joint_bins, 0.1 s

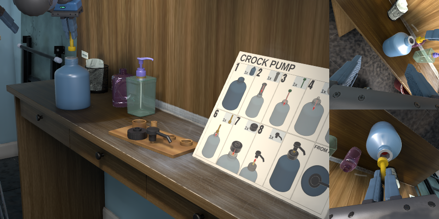R joints -9 23 86 -4 -91 12, 631 -143 253, 31 -3 -95, 6 100 -1, 10. L joints -14 -2 114 16 -74 -166, 515 47 264, 51 -40 -76, -13 -91 39, 94. Torso joints 804. Base. Camera -1034 -781 483, 95 18 -27, 19 -98 1

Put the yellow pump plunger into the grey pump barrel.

128 129 124 129 130 127 0 128 128 128 128 128 128 255 128 128 128 128
